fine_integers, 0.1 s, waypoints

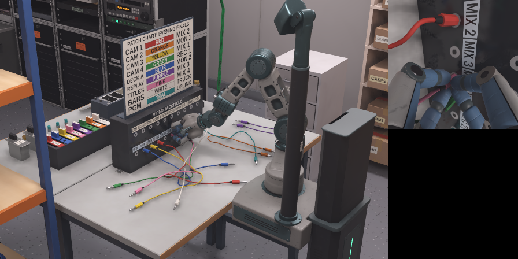R 625 -58 940, 83 3 -56, 42 -69 59, 8, tips 0 -18 156, 8 0 152, 0 9 152, -18 0 156. Base. Camera -863 1605 2016, 58 -69 -43, -77 -64 0
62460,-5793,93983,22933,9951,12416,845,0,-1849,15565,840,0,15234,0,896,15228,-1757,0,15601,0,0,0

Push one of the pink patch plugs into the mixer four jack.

62611,-5803,94089,22923,9958,12422,233,0,-1954,15567,948,0,15239,0,1003,15231,-1864,0,15603,-37,0,-5
